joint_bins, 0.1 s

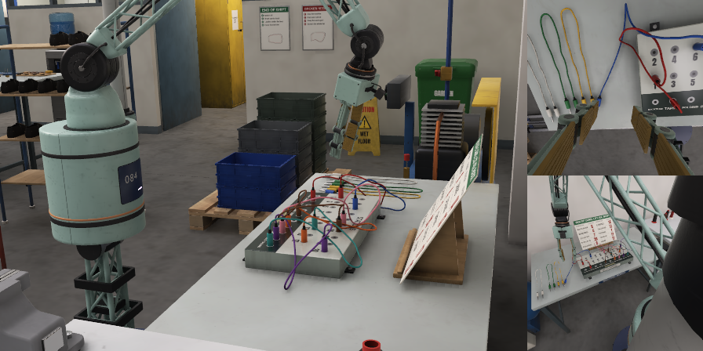R joints -16 47 98 17 48 18, 725 279 186, -25 16 -95, -28 -96 -8, 66. Torso joints 235. Base. Camera 1191 -1620 633, -35 90 -26, 94 35 -4

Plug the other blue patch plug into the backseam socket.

126 137 117 132 144 131 95 128 128 128 128
